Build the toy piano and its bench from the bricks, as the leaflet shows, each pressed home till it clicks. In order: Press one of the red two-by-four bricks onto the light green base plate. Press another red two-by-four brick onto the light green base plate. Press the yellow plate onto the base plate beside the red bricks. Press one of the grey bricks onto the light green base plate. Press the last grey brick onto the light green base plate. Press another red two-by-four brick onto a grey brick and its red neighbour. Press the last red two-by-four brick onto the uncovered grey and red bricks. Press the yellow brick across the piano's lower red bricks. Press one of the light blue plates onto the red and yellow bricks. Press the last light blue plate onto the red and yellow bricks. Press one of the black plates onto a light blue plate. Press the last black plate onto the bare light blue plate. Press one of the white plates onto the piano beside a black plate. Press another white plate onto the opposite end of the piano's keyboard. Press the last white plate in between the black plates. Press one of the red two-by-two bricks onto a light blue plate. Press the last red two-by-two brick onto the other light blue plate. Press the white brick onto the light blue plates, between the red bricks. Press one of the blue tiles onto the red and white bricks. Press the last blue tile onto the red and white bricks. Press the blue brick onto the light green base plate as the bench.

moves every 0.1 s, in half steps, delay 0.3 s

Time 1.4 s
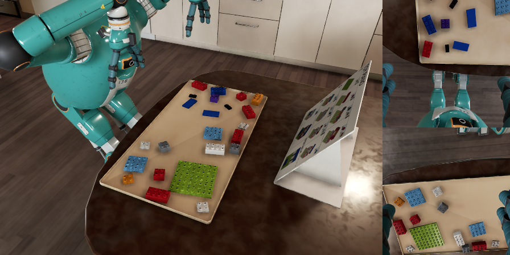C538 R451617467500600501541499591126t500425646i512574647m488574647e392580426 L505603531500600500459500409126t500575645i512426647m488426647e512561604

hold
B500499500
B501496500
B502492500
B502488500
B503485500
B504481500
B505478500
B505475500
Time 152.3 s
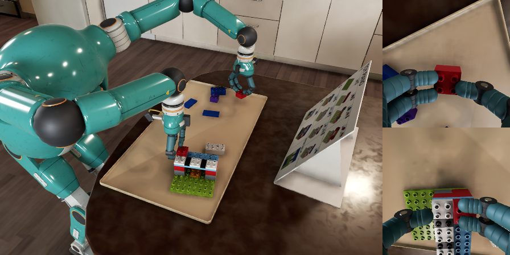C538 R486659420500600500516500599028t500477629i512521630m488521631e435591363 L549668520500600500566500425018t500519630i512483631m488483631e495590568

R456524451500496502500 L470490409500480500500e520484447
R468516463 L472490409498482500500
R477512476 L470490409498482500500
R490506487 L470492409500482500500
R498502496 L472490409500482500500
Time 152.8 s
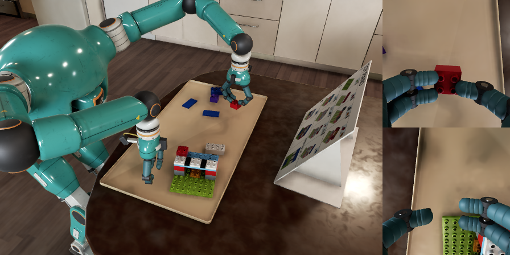C538 R472666405500600500513500599028t500476630i512522630m488521631e420593351 L541665495500600500578500438018t500519630i512483631m488483631e501587554

L471490407500482500500e512488426
L469490407498482500500
L469490407498480500500t500494497
L470490409500480500500
L470492409500482500500
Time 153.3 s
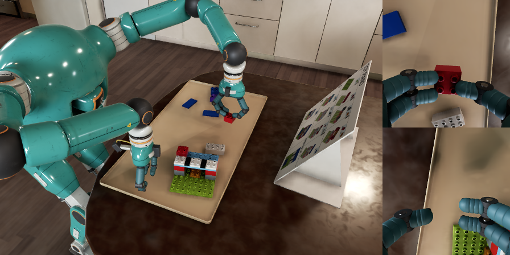C538 R470667402500600500513500599028t500476630i512522630m488521631e418593350 L532663469500600500588500452018t500519630i512483631m488483631e505585535

L469490407500482500500
L470490409500482500500e486492413
L472490413498482500500e485498419
L475492424498484498500e486506431
L479498438500488500500e483504439
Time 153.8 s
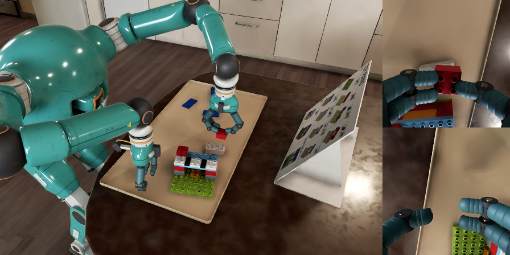C538 R470667403500600500513500599028t500476630i512522630m488521631e419593350 L524660444500600500595501469018t500519630i512483631m488483631e504584512

L485502453500492500500e487506453
L490504467498494500500
L494504485
hold
L500500500500500498500
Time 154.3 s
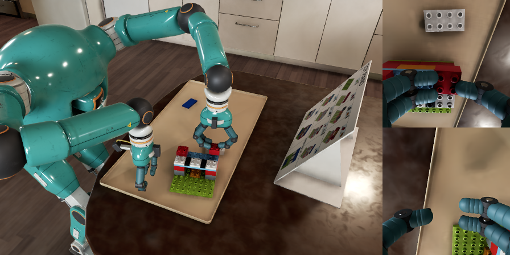C538 R470667402500600500513500599028t500476630i512522630m488521631e419593350 L518659426500600500598500481018t500519630i512483631m488483631e500586497

hold
hold
Rm500501500
Rt500495506i500506506m500507506
Rt500480515i500522515m500522515
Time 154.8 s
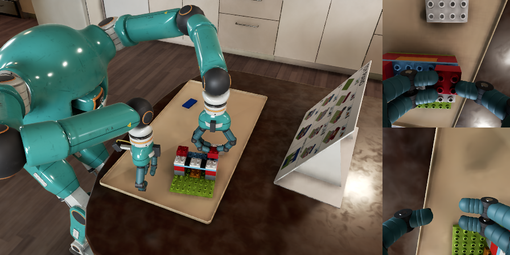C538 R470667402500600500513500599028t500476630i512522630m488522631e419593350 L517659425500600500598500482018t500519630i512483631m488483631e500586497

Rt500460517i500540517m500540517
Rt500456510i500545510m500545510
hold
Rt500483498i500516498m500516498
Ri500505499
hold
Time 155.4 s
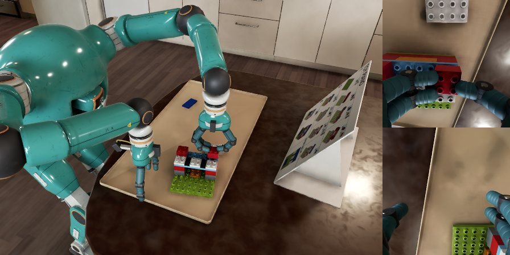C538 R470667402500600500513500599121t500431647i512569648m488569648e419593350 L517659425500600499598500482018t500519630i512483631m488483631e500586497

Rt500504500i500496500m500496500 L500500500500500502500
Rt500512500i500488500m500488500 L500504500500498504500
L500510498500498504500
Rt500510499i500489499m500490499 L500508498
Rt500507499i500489499m500490499 L500504498
Rt500506500i500488500m500489500 L500504498
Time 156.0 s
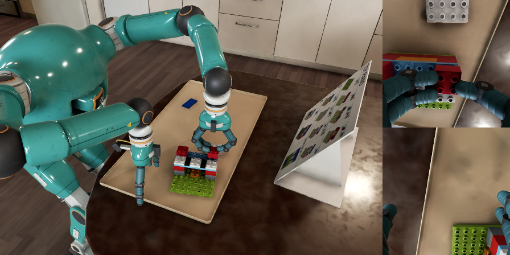C538 R470667402500600500513500599116t500432646i512566647m488566647e419593350 L517660425499600500598501483018t500519630i512483631m488483631e500587496

Rt500506500i500488500m500488500 L500504498
Rt500506500i500487500m500488500 L500504498
Rt500507500i500488500m500488500 L500504500
Rt500508500i500488500m500488500
Rt500509500i500488500m500488500
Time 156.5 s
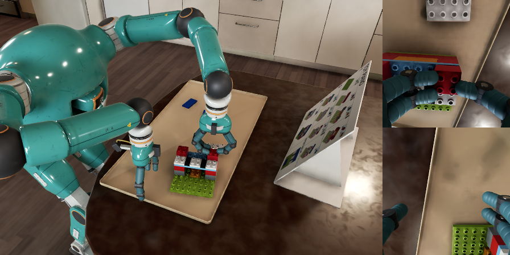C538 R470667402500600500513500599089t500443646i512549646m488550647e419593350 L517661424498600500598502483018t500519630i512483631m488483631e500588496

Rt500509500i500488500m500488500 L500502500t500495497i500502500m500503499
Rt500509500i500489500m500488500
Rt500509500i500495500m500495500 Li500503499m500504498
Rt500511500i500496500m500495500 L500504500t500494497i500504499m500505498
R492500503t500512500 L500510500
